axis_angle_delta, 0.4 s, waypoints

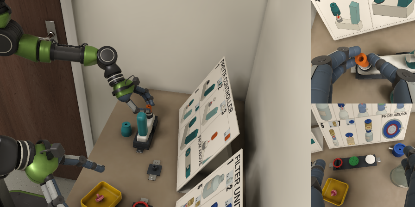R 556 -221 246, 76 0 -65, 0 -100 0, 126, tips 0 -75 146, 12 74 147, -12 74 147. L 556 300 95, 74 16 -65, -4 -96 -28, 13, tips 0 15 145, 12 -12 145, -12 -17 147. Base. Camera 809 -611 828, -19 77 -60, 97 25 1

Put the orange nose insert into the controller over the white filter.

right position: 0.1 0.0 0.0; index: 0.0 0.0 0.0; middle: 0.0 0.0 0.0
left position: 0.1 0.0 -0.2; rotation: 0.15 0.99 0.05 0.1; gripper: 2.4; thumb: 0.0 0.6 0.0; index: 0.0 -0.8 0.0; middle: 0.0 -0.4 0.0
